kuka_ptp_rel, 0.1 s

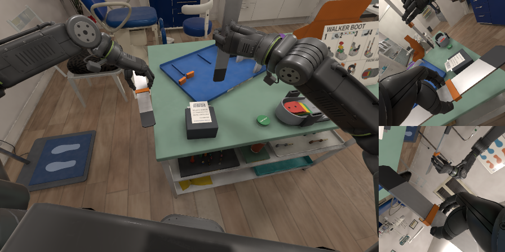R joints 65 43 -53 115 54 -26 -66, 581 -25 354, 96 28 1, -28 96 0, 35, tips 14 15 105, 20 62 105, 6 62 105, -9 36 47, -18 35 43. L joints 93 64 -87 101 111 -63 -32, 513 233 198, 1 -1 -100, -42 91 -1, 35, tips 13 -13 105, 20 -60 105, 6 -60 105, -8 -36 47, -18 -35 43. Torso joints 718. Base. Head 8 54. Camera 125 18 538, 58 8 -81, 14 -99 1

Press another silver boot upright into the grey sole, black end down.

R: PTP_REL {A1 -0.01, A2 -0.20, A3 0.07, A4 0.08, A5 -0.30, A6 -0.25, A7 0.18}
R: GRIP(19.9)
L: PTP_REL {A1 -0.04, A2 0.20, A3 0.03, A4 0.06, A5 0.10, A6 0.00, A7 -0.16}
L: GRIP(20.0)
SET_base({forward 5.2, left -20.7, turn_left 0.21})
